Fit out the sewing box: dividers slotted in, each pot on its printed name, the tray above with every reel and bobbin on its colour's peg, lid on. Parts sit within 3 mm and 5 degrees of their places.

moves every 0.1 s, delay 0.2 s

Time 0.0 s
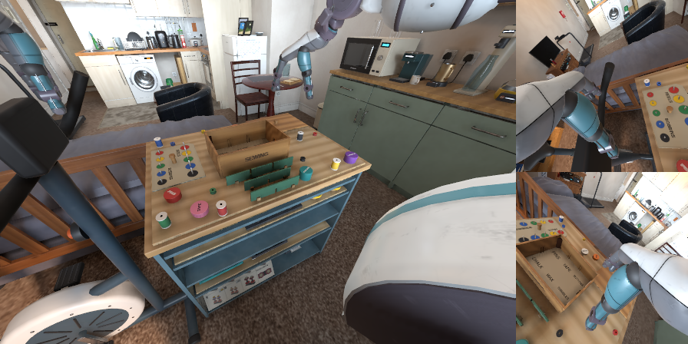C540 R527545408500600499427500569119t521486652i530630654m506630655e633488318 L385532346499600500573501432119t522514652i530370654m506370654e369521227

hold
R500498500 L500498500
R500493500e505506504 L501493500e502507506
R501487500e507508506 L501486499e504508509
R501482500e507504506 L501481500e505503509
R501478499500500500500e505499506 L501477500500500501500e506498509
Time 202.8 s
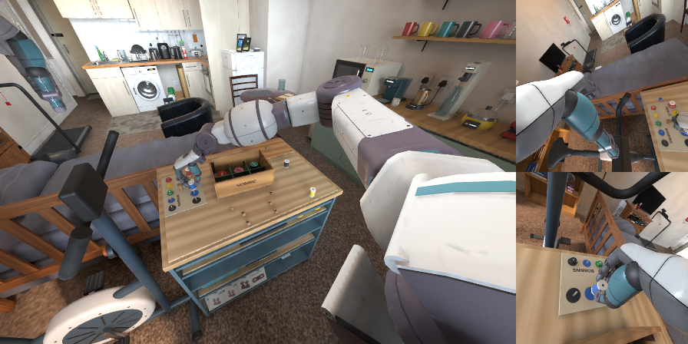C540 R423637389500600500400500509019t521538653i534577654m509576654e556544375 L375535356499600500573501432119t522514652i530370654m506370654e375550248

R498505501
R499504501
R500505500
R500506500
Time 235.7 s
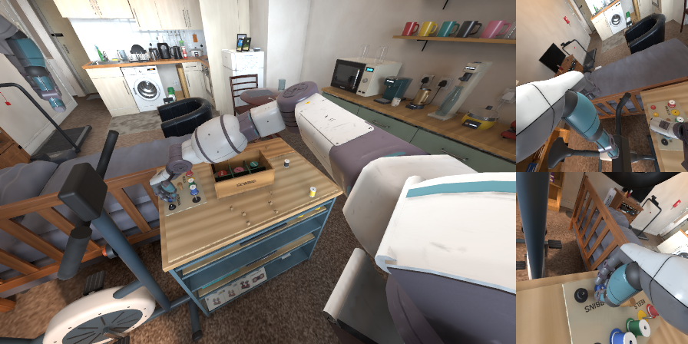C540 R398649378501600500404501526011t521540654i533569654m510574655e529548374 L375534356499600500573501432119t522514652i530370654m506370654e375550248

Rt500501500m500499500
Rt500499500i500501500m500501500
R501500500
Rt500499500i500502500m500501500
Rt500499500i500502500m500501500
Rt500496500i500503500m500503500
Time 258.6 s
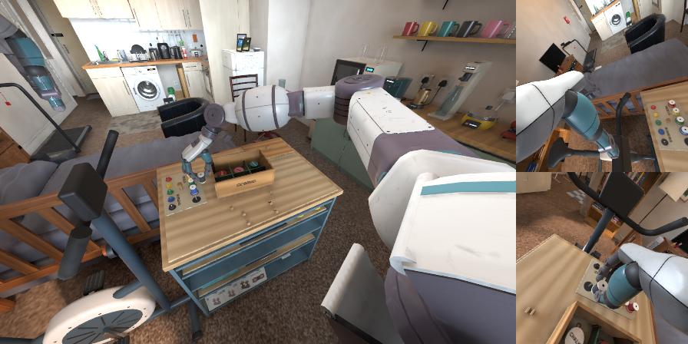C540 R436622382501600500409501458019t521538653i533577654m508577654e567542374 L375534356499600500573501432119t522514652i530370654m506370654e375550249

R491530495
R498517499
R501508500
R501505499
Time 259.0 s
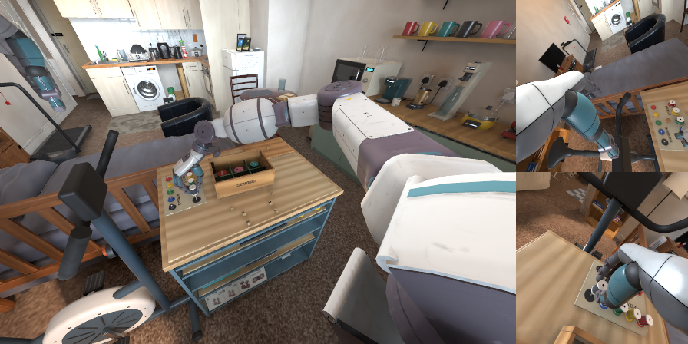C540 R428634378501600500409501458019t521538653i533577654m508577654e557547375 L375534356499600500573501432119t522514652i530370654m506370654e376550248

Rm501497500
hold
R500501501
hold
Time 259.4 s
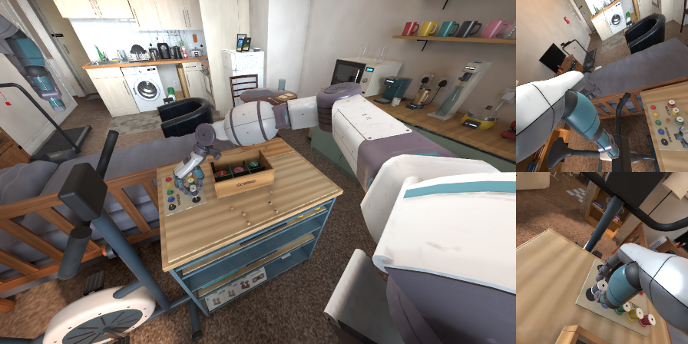C540 R428636378500600500409500458019t521538653i533577654m509577655e556548375 L375534356499600500573501432119t522514652i530370654m506370654e375550249

hold
hold
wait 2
R500502501502500501500
R499504501503500502500
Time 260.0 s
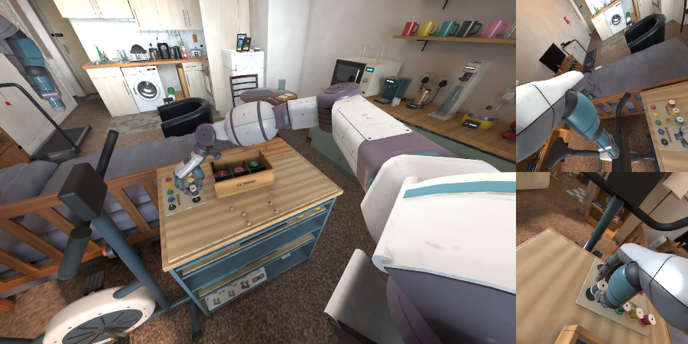C540 R428636378500600500409500458019t521538653i533577654m509577655e556548375 L375534356499600500573501432119t522514652i530370654m506370654e375550249

R499505501
R499506500
R499506500
R500506500
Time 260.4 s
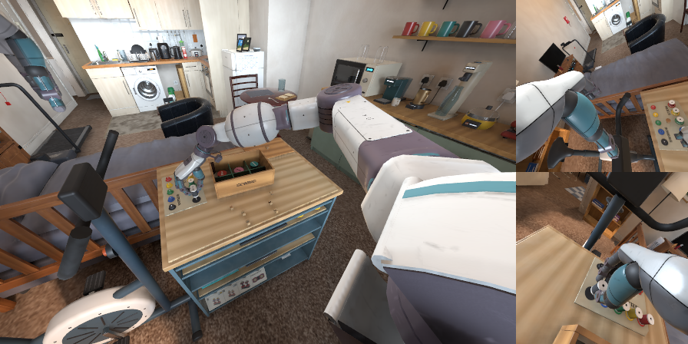C540 R428638378499600502409500458019t521538653i533577654m509577655e557549375 L375534356499600500573501432119t522514652i530370654m506370654e375550249

R500505500
R500505500
R501506500
R501506500e498499500
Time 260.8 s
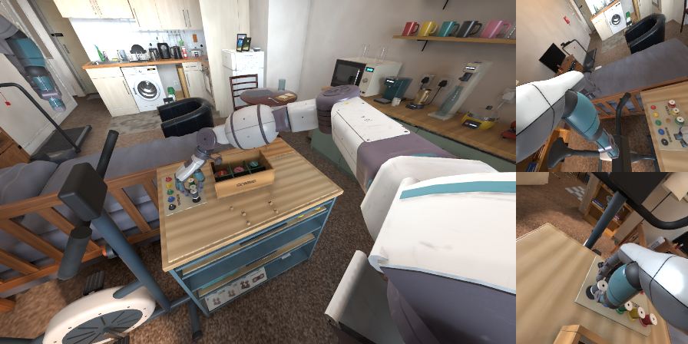C540 R428640378499600502409500458019t521538653i533577654m509577655e557550375 L375534356499600500573501432119t522514652i530370654m506370654e375550249

R500506500t502509498m499496498
R499505500
R500507500
R500505500
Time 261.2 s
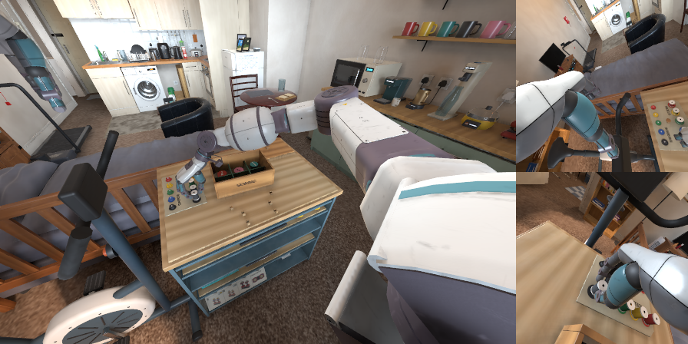C540 R428643378499600502409500458019t521538653i533577654m509577655e556550375 L375534356499600500573501432119t522514652i530370654m506370654e375551249

R500504500
hold
hold
Rt502508498
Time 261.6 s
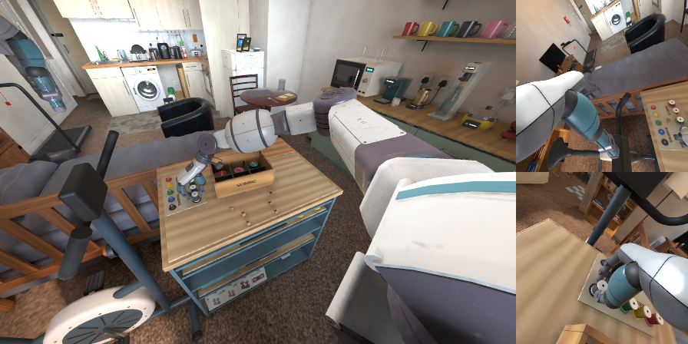C540 R428645378499600502409500458019t521538653i533577654m509577654e555552375 L375535356499600500573501432119t522514652i530370654m506370654e375551249

Rt501504499i500498499m500499499
Rt499500500i500501500m500501500
Rt500499500
hold
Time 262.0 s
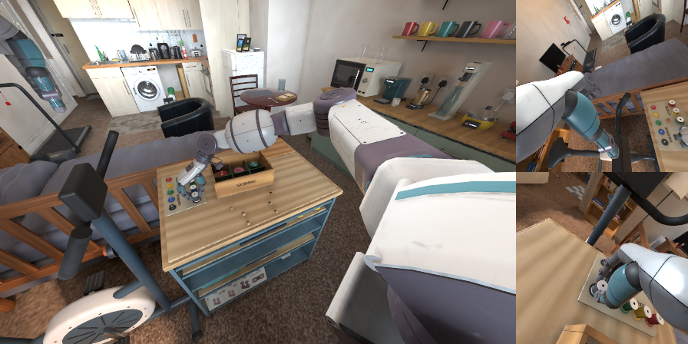C540 R428645378499600502409500458019t522537653i533577654m509577654e555552375 L375535356499600500573501432119t522514652i530370654m506370654e375551249

Rt500499500i500501500m500501500
Rt500499500i500502500m500502500
Rt500495500i500505500m500505500
Rt500496500
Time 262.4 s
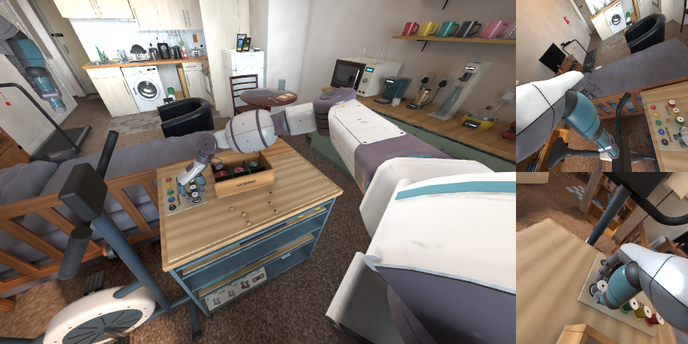C540 R428645378499600502409500458022t521536653i533578655m509578654e555552375 L375535356499600500573501432119t522514652i530370654m506370654e375551249

Rt500498500m500504500
hold
hold
R500498500
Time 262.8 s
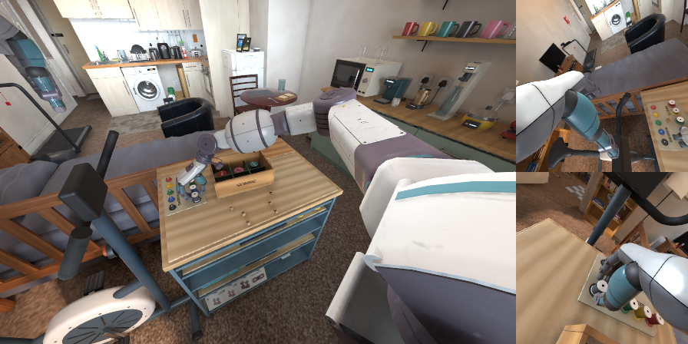C540 R428645378499600502409500458031t521532653i533583655m509583654e555552375 L375535356499600500573501432119t522514652i530370654m506370654e375551249

R500490500
R500481500
R498473502500502500500
R495471505500504499500e499483501
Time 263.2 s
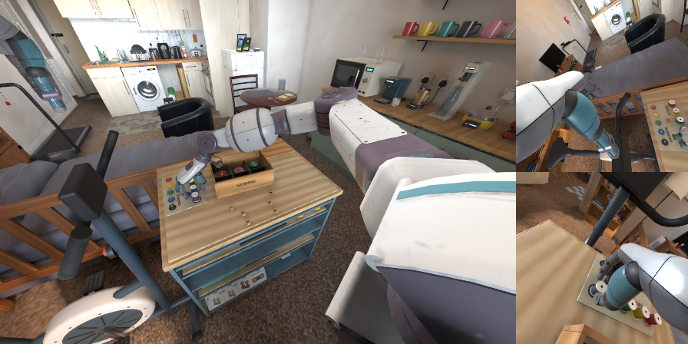C540 R428642378499600502409500458031t521532653i533583655m509584654e556551375 L375535356499600500573501432119t522514652i530370654m506370654e375551249

R488481509499509499500
R482494514499514500500
R480502517499517500500
R479503518499518500500
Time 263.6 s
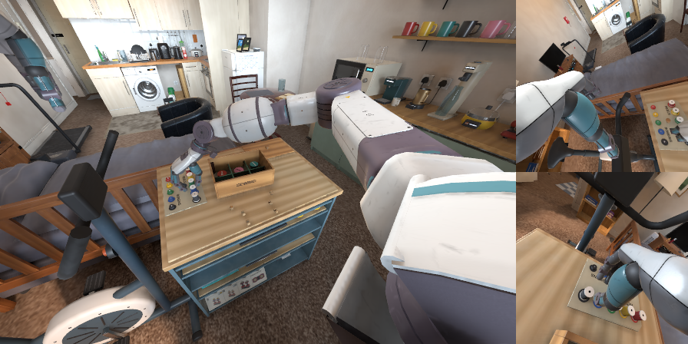C540 R424633381500600502406500467031t521532653i533583655m509584654e555545375 L375534356499600500573501432119t522514652i530370654m506370654e375550249

R479503518500517500500e478490501
R479503518500517500500
R478502517500518500500
R479503517500517500500
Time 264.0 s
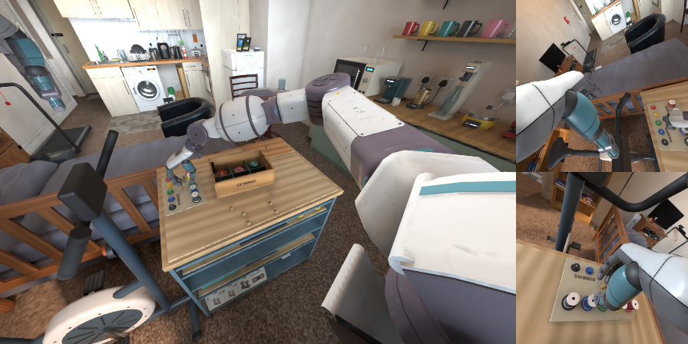C540 R415634389501600500400501492031t521532653i533583655m509584654e548543375 L375534356499600500573501432119t522514652i530370654m506370654e375550249

R484503513501513500500
R490502509501509501500e488492499
R494501505501505501500
R497500503
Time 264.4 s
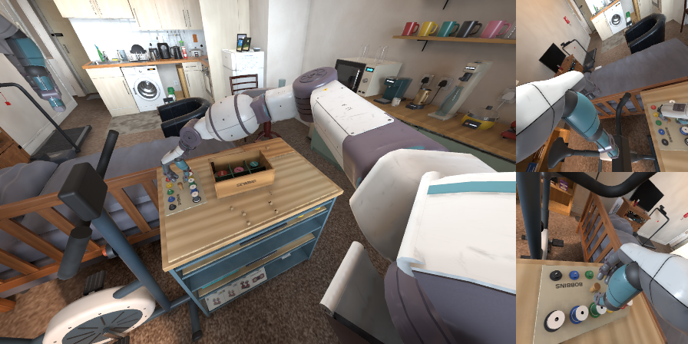C540 R408635395501600499401501514031t521532653i533583655m509584654e539540375 L375534356499600500573501432119t522514652i530370654m506370654e375550249

R499502501500501500500
R500500500
hold
R500500500
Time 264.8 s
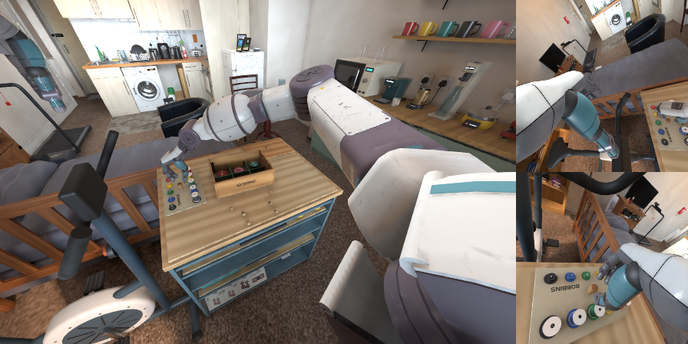C540 R406636396500600500402500518031t521532653i533583655m509584654e536539375 L375534356499600500573501432119t522514652i530370654m506370654e375551249

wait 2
R498506498
R497511497
R497516497
R497516499t500503500i500498500m500499500
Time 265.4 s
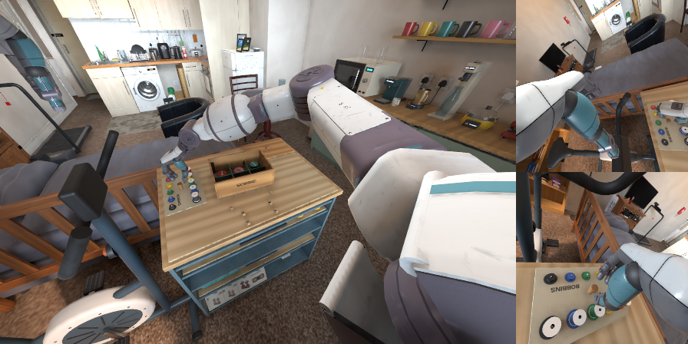C540 R406636396500600500402500518031t521532653i533583655m509584654e536539375 L375534356499600500573501432119t522514652i530370654m506370654e375551249

R499514499t500506500i500495500m500495500
R500510500
R500505500t500505500i500495500m501495500
R500502500t500504500i500495500m501495500
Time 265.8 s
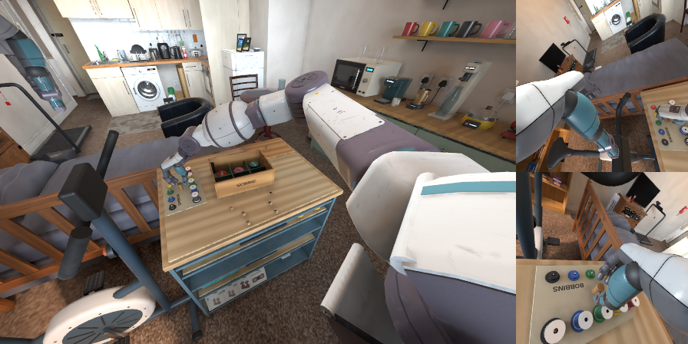C540 R405643395501600500402501518027t521535653i533581655m509582654e534542375 L375535356499600500573501432119t522514652i530370654m506370654e375551249

Rt500504500i500495500m500495500
Rt500504500i500495500m500495500
Rt500500499i500499500m500499500
Rt501510497i499495498m500496498
